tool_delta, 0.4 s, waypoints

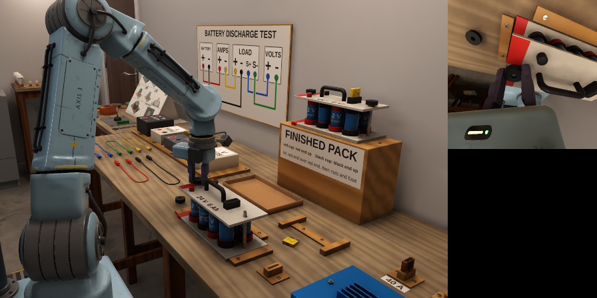R -52 366 922, 0 100 0, 89 0 -47, 26. Camera 467, 0 29 96, 100 0 0

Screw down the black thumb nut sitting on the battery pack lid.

R493503500500500541510
